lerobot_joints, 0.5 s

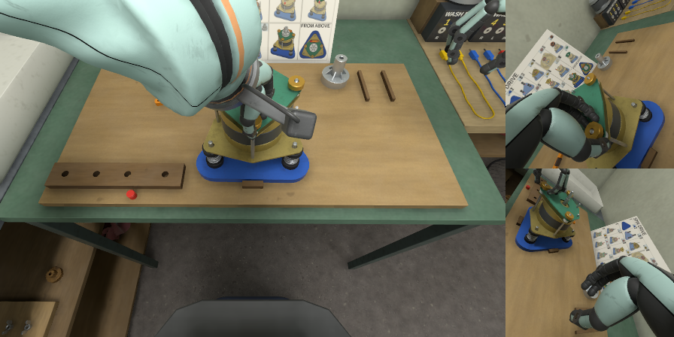R joints 112 102 -84 108 146 -72 -7, 496 -303 1023, 0 1 -100, 59 81 0, 29, tips 12 18 105, 20 60 105, 6 60 105. L joints 145 51 -102 129 100 -70 116, 421 -3 984, -1 -1 -100, -95 30 1, 24, tips 16 -21 104, 21 -57 105, 4 -58 105. Torso joints 149. Base. Head 0 46. Camera 202 -1 1240, 49 0 -87, 0 -100 0
{"right_j1.pos": 112.1, "right_j2.pos": 102.0, "right_j3.pos": -83.8, "right_j4.pos": 107.9, "right_j5.pos": 146.1, "right_j6.pos": -72.1, "right_j7.pos": -7.3, "right_grip.pos": 36, "right_thumb_x.pos": 12.2, "right_thumb_y.pos": 18.2, "right_thumb_z.pos": 104.8, "right_index_x.pos": 19.9, "right_index_y.pos": 59.8, "right_index_z.pos": 105.1, "right_middle_x.pos": 5.7, "right_middle_y.pos": 60.2, "right_middle_z.pos": 105.3, "left_j1.pos": 144.6, "left_j2.pos": 50.7, "left_j3.pos": -101.6, "left_j4.pos": 129.0, "left_j5.pos": 100.1, "left_j6.pos": -69.9, "left_j7.pos": 116.4, "left_grip.pos": 30, "left_thumb_x.pos": 15.8, "left_thumb_y.pos": -20.6, "left_thumb_z.pos": 104.1, "left_index_x.pos": 20.6, "left_index_y.pos": -57.1, "left_index_z.pos": 104.6, "left_middle_x.pos": 4.1, "left_middle_y.pos": -58.1, "left_middle_z.pos": 104.7, "t1.pos": 148.6, "forward.pos": 0.0, "left.pos": 0.0, "turn_left.pos": 0.0, "pan.pos": 0.0, "tilt.pos": 45.8}

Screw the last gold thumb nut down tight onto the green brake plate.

{"right_j1.pos": 112.1, "right_j2.pos": 101.9, "right_j3.pos": -83.8, "right_j4.pos": 107.9, "right_j5.pos": 146.0, "right_j6.pos": -72.0, "right_j7.pos": -7.2, "right_grip.pos": 36, "right_thumb_x.pos": 12.3, "right_thumb_y.pos": 18.1, "right_thumb_z.pos": 104.8, "right_index_x.pos": 19.9, "right_index_y.pos": 59.8, "right_index_z.pos": 105.1, "right_middle_x.pos": 4.9, "right_middle_y.pos": 59.9, "right_middle_z.pos": 105.2, "left_j1.pos": 163.1, "left_j2.pos": 24.7, "left_j3.pos": -118.1, "left_j4.pos": 108.7, "left_j5.pos": 145.4, "left_j6.pos": -88.1, "left_j7.pos": 164.0, "left_grip.pos": 31, "left_thumb_x.pos": 15.4, "left_thumb_y.pos": -19.6, "left_thumb_z.pos": 104.2, "left_index_x.pos": 20.4, "left_index_y.pos": -56.8, "left_index_z.pos": 104.7, "left_middle_x.pos": 5.0, "left_middle_y.pos": -57.1, "left_middle_z.pos": 103.7, "t1.pos": 148.5, "forward.pos": 0.0, "left.pos": 0.0, "turn_left.pos": 0.0, "pan.pos": 0.0, "tilt.pos": 45.8}
